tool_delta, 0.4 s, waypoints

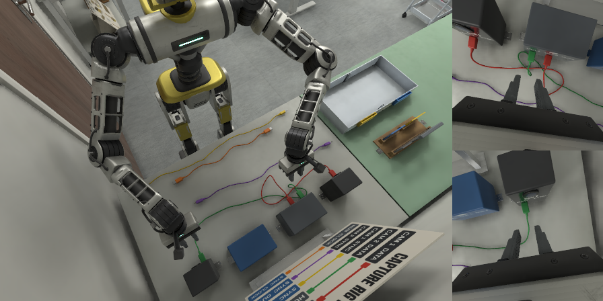R -141 805 30, 18 94 -28, -86 1 -51, 30. L 233 805 253, 19 95 -24, -86 4 -52, 30. Base. Camera 926, -2 91 40, 100 3 0

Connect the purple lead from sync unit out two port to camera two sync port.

R500501500500500500500 L500500500500501500500 B454502448
